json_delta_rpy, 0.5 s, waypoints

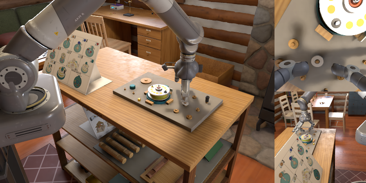R 676 52 67, -1 1 -100, 50 87 0, 40, tips 0 -33 158, 30 125 157, 0 31 160, -30 125 157. Base. Camera 159 -704 629, 31 80 -51, 93 -38 -2

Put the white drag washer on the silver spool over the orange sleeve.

{"arm": {"position": {"x": 6.5, "y": -8.0, "z": -6.9}, "rotation": {"roll": -0.1, "pitch": -0.4, "yaw": 3.3}, "thumb": {"thumb_x": 0.0, "thumb_y": -0.3, "thumb_z": 0.0}, "index": {"index_x": 0.0, "index_y": -0.4, "index_z": 0.5}, "middle": {"middle_x": 0.0, "middle_y": 0.1, "middle_z": -0.1}, "ring": {"ring_x": 0.0, "ring_y": -0.5, "ring_z": 0.4}}, "base": {"forward": -0.1, "left": 0.0, "turn_left": 0.0}}
